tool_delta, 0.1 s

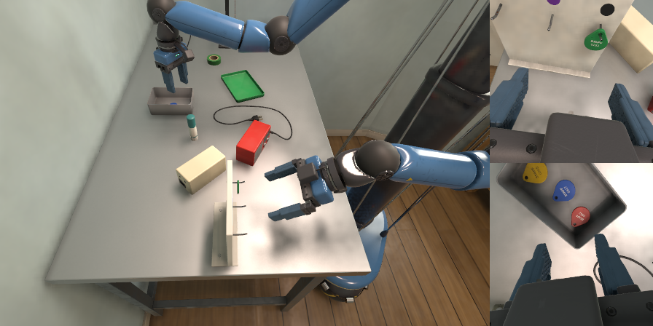R -204 496 716, 0 100 0, 54 0 84, 52. L 83 491 295, -82 57 -2, -3 0 100, 94. Base. Camera 615, 3 79 62, 100 -4 0

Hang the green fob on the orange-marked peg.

R500500501 L501501503 B500500500
